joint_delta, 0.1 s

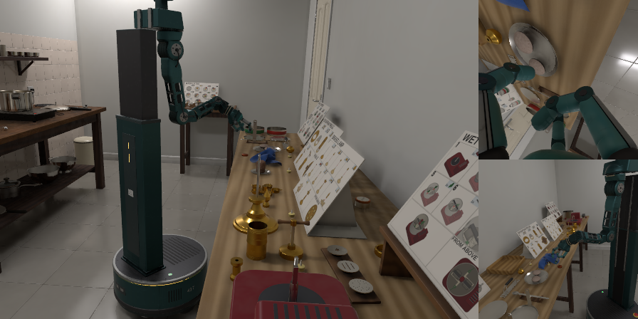R joints 4 3 107 -47 -68 -97, 525 -120 121, 53 -14 -84, -18 94 -28, 57, tips 0 -44 146, -19 -11 99, -39 22 153. Torso joints 744. Base. Camera -1062 -1545 535, 71 65 -26, 68 -73 4

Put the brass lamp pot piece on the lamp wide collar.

R500498504500500500499t500500500i500500500m500500501 B544498446
